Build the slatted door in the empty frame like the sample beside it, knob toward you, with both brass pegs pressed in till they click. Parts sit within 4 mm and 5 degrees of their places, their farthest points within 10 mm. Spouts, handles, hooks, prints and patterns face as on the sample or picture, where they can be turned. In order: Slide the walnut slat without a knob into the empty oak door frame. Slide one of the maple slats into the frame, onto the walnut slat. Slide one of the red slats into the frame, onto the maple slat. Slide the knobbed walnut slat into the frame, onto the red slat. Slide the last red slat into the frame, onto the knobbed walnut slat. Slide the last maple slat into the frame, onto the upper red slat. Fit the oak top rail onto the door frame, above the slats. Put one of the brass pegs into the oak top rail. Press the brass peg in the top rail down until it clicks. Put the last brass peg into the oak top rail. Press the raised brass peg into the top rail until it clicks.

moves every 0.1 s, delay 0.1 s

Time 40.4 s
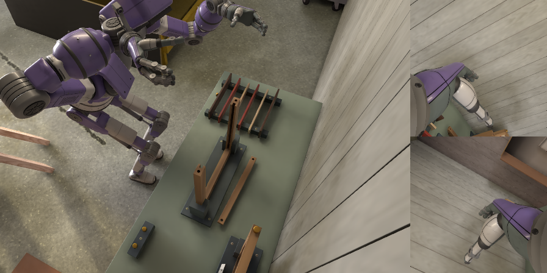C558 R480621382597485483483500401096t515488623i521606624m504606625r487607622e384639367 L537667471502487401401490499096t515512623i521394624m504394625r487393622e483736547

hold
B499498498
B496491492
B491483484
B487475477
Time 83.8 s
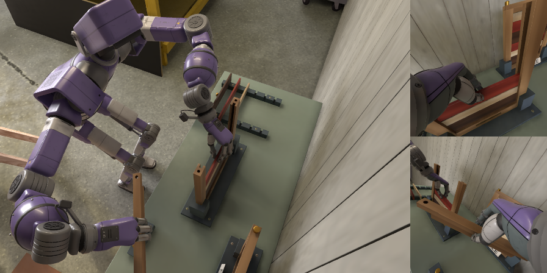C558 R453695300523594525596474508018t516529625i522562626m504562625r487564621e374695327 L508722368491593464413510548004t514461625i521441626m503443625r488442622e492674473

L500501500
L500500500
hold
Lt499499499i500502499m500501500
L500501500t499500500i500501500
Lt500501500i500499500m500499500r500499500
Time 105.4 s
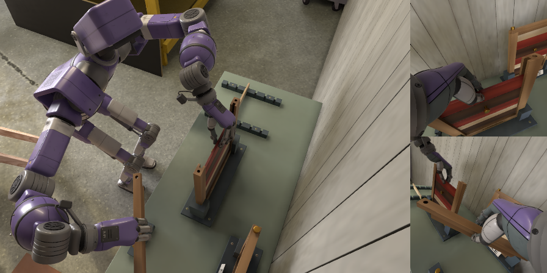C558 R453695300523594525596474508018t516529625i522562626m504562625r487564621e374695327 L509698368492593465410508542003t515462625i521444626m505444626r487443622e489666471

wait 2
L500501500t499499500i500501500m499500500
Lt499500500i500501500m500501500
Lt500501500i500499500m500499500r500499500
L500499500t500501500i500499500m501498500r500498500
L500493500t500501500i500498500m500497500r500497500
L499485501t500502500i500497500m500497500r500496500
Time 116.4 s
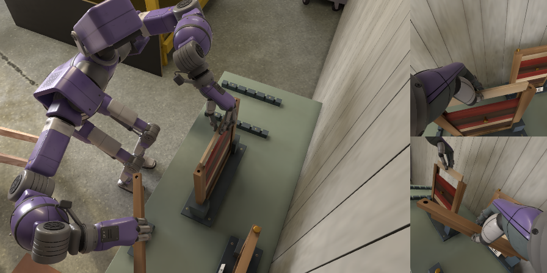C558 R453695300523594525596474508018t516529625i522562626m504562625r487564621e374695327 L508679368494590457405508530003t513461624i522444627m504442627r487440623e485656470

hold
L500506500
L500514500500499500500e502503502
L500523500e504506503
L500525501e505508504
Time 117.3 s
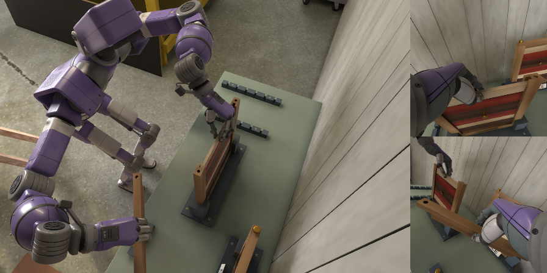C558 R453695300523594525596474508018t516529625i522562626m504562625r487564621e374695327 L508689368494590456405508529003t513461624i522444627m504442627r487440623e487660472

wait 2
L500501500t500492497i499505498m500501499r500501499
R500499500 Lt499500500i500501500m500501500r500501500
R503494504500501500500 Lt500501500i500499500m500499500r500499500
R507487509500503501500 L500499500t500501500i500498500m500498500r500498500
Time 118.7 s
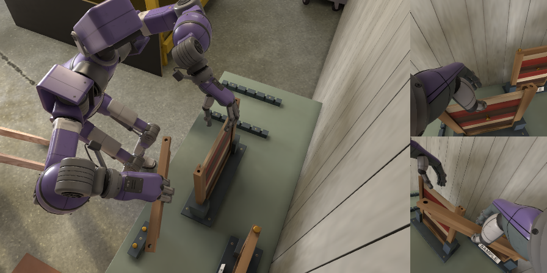C558 R471673321521596518597481488018t516529625i522562626m504562625r487564621e394691326 L507677372494590457405508529044t514483624i521423626m504423626r487422622e486654475

R537488545499510503500 L490500557
R538492546499510502500 L490502559501502500500e504503558
R537496545499509502500e536486513 L492504558501504499500e500506559
R538498546499509503500e535482515 L494506558501507497500e498512562
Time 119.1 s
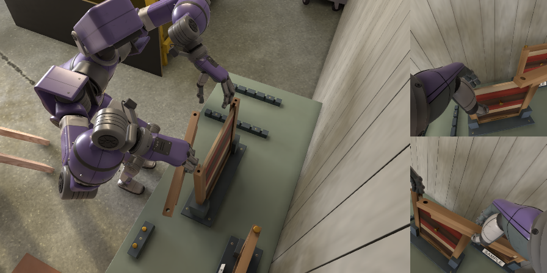C558 R486668339520597513595484475018t516529625i522562626m504562625r487564621e412686329 L504676394495590456405509530058t515490624i521416626m504416626r487416622e488654496

R538500546499509502500e535482518 L499511556501511494500e495520563
R537502545499509502500e533480519 L503515554501515493500
R532507539499508502500e528486518 L506517548502517492500
R526510532499507502500e524492517 L507516543502518491500
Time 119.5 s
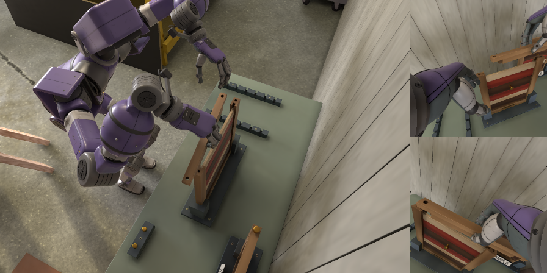C558 R501668358517598510592488463018t516529625i522562626m504562625r487564621e426679336 L503680418496590458411516543058t515490624i521416626m504416626r487416622e486661522

R516515519500504501500 L508517538501518491500
R507515507 L508517536501517491500
R501511501 L508516534501516491500
L507514531501515492500
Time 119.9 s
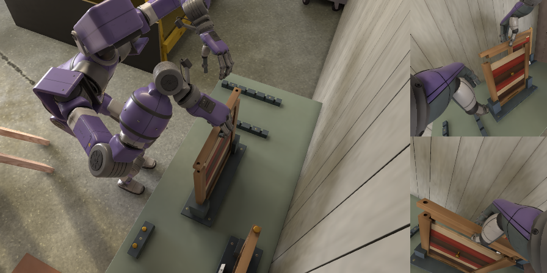C558 R509673367516598508590489457018t516529625i522562626m504562625r487564621e433678341 L506687434497592460427526564058t515490624i521416626m504416626r487416622e480673540

L505511523501512494500
L504507515501508496500
L502504508
hold
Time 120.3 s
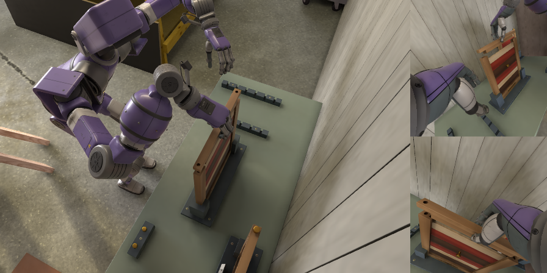C558 R508674367516598508590489457018t516529625i522562626m504562625r487564621e432679340 L508691444499592461442531575058t515490624i521416626m504416626r487416622e474679549

hold
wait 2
R500502500
R500504500499501500500
R500505501
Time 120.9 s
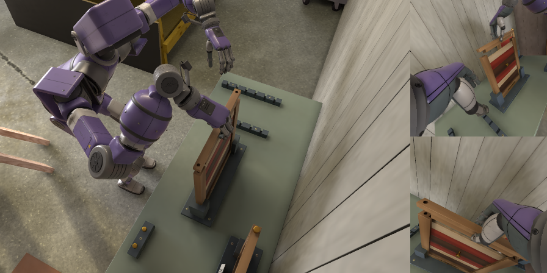C558 R508675367516598508590489457018t516529625i522562626m504562625r487564621e432679340 L508692445499592461442531576058t515490624i521416626m504416626r487416622e473679550

R500504501
R500504500
R500504500
R500505500
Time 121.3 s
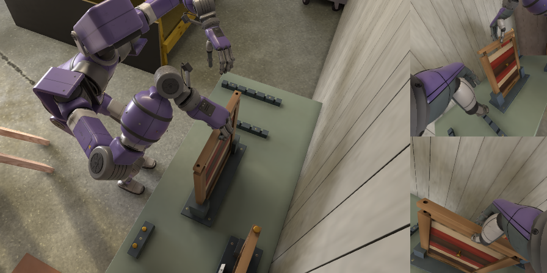C558 R508677367516598507589488457018t516529625i522562626m504562625r487564621e432680340 L508692445499592462442531576058t515490624i521416626m504416626r487416622e473679550

R500506500
hold
hold
hold
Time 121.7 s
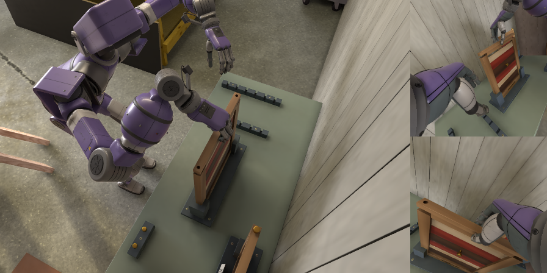C558 R509679367516598507589489457018t516529625i522562626m504562625r487564621e432682340 L508692445499592462442531576058t515490624i521416626m504416626r487416622e473679550

R500502500t500513497i499492498m500497499r500495500
R499504500t501523492i499486495m500494497r500491500
R499506500t503532487i499481492m500491496r500491499
R500506501i499482493r501496498
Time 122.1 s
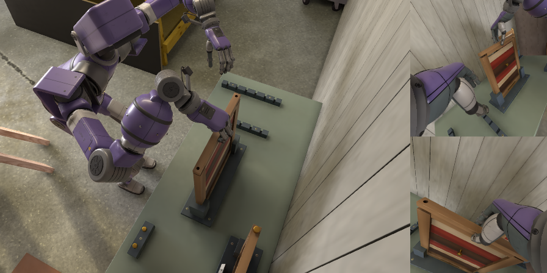C558 R508680367516598507589488457017t515529625i521561626m504561625r487561622e431682339 L508692445499592462442531576058t515490624i521416626m504416626r487416622e473679550

R500507501m500492497r501494498
R500507500r501495498
R500507500r501496498
R500509500
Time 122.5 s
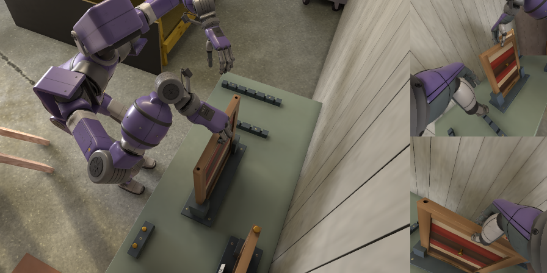C558 R508682367517598507589488457016t516530625i522561626m504561625r487562622e431684339 L508692445499592461442531576058t515490624i521416626m504416626r487416622e473679550

hold
hold
R501505500t501523492i498486495m500493497r500497499
R501501500t500508498i499495499m500498499r500499500
R501500500t500499500i501500500m500501500r500501500
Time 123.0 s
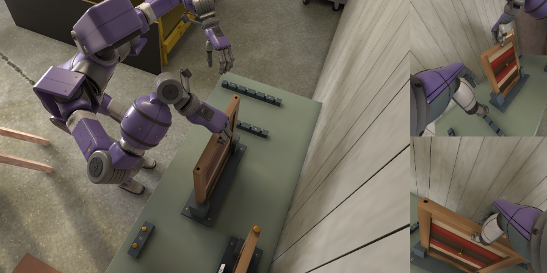C558 R508682367517598507589488457017t516530625i522561626m504562625r488562622e431684339 L508692445499592461442531576058t515490624i521416626m504416626r487416622e473679550

Rt500499500i501501500m500501500r500501500
Rt500499500i500502500m500502500r500502500
R500499500t500499500i500502500m500502500r500503500
R500492500t500495500i500507500m500505500r500505500
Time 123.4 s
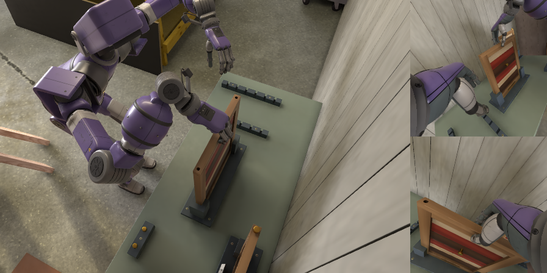C558 R508682367516598507589489457022t516527625i522564626m504564625r488564622e431684339 L508692445499592462442531576058t515490624i521416626m504416626r487416622e473679550

R500484500t500493499i500508499m500507500r500507500
R500476500t500496500i499506499r500505500
R498473498i499502499
R489478491e492483497 Le500501500
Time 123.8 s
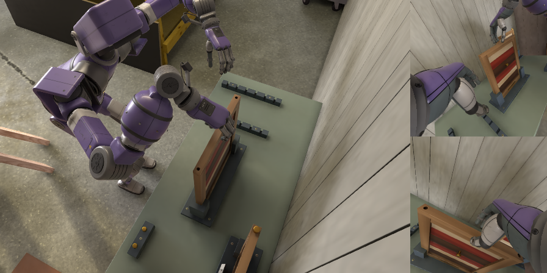C558 R508674367516598507589489457035t516522624i522571625m504571625r488571622e433680340 L508692445499592462442531576058t515490624i521416626m504416626r487416622e473679550

R479486482499500501500e478485488
R467494472499500502500e467493481
R460497467499500503500t499501500e460496479
R455500463499500504500e455499479
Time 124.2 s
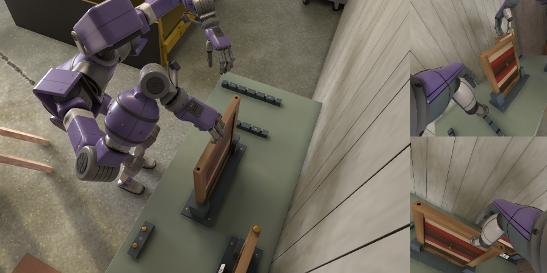C558 R499669359514599506590490457034t516522625i521571625m504571625r488572622e426675337 L508692445499592461442531576058t515490624i521416626m504416626r487416622e473680550

R454500462499500504500e455500482
R454502462499500504500
R456503463498500504500
R456509462498500504500
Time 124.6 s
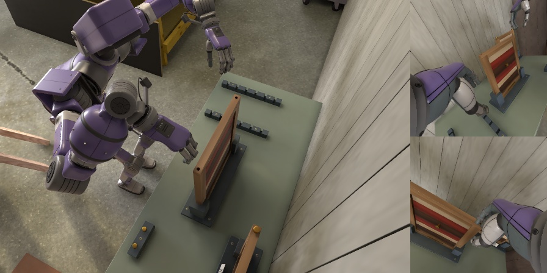C558 R480670344510599504590493457034t515523625i521571625m504571625r488572622e407676329 L508692445499592461442531576058t515490624i521416626m504416626r487416622e473679550

R457515464499499504500
R459522466499500503500
R461529468499500503500
R465536471499500503500
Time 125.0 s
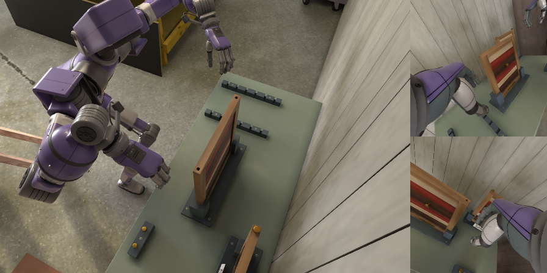C558 R462677329505600502590496457034t515523625i521571625m504571625r488572622e388681326 L508692445499592461442531576058t515490624i521416626m504416626r487416622e473679550

R469542474499500503500
R475547479499500502500
R480552483499500502500
R484555487
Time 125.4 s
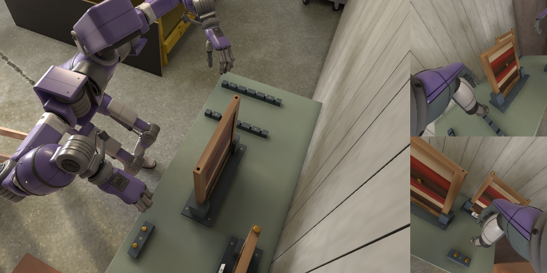C558 R450695319502600501590499457034t515523625i521571625m504571625r488572622e365684329 L508692445499592461442531576058t515490624i521416626m504416626r487416622e473679550

R488556490e468499514
R491557493
R494558495500500500500
R497559497
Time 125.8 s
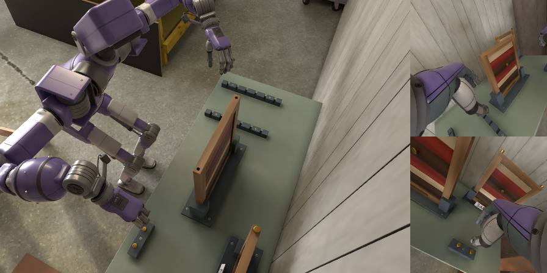C558 R446718315501600500591500458034t515523625i521571625m504571625r488572622e351683335 L508692445499592462442531576058t515490624i521416626m504416626r487416622e473680550

R499558499
R500556500
R499552500e506503497
R500540500e504506497
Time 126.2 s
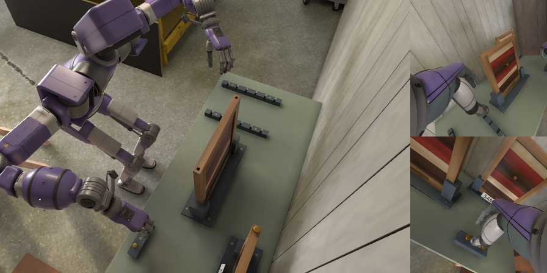C558 R445742315500600500591500458034t515523625i521571625m504571625r488572622e349682336 L508692445499592462442531576058t515490624i521416626m504416626r487416622e473680550

R500528500
R500519500
R500514500
R500508500
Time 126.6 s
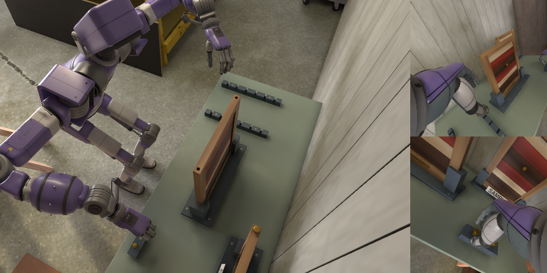C558 R445753315501600500591500458034t515523625i521571625m504571625r488572622e351684335 L508692445499592462442531576058t515490624i521416626m504416626r487416622e474680550

hold
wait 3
Rt500504500i500498500m500497500r500497500
Rt500507500i500496500m500495500r500495500
Ri500496500m500495500r500495500
